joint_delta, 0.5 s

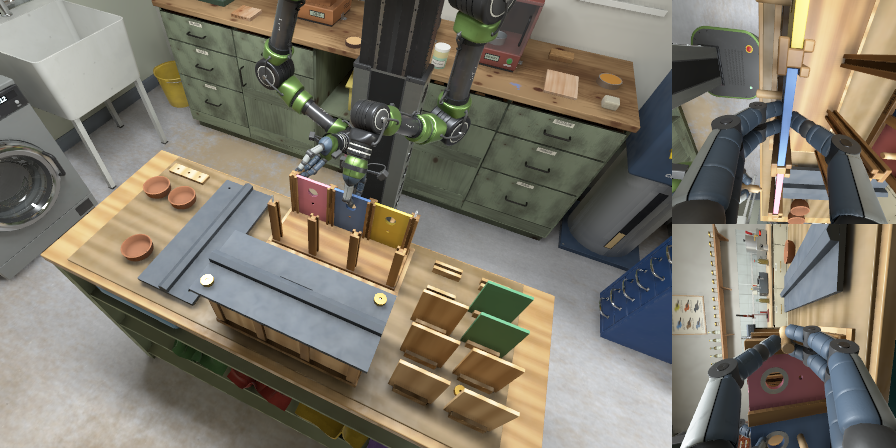R joints -83 -27 95 -114 -106 -84, 322 -126 138, 92 -35 -19, -24 -8 -97, 4, tips 0 -11 144, 12 10 146, -12 10 146. L joints -32 -11 131 -20 -85 -153, 391 68 171, 0 0 -100, 100 0 0, 1, tips 0 11 144, 12 -8 145, -12 -8 145. Torso joints 746. Base. Camera 1062 286 936, -58 -23 -78, -41 91 4

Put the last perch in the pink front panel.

R436544330383531554496t500505498i500497499m500495498 L500497494500507503499t500471483i500520490m500522488 B500500500
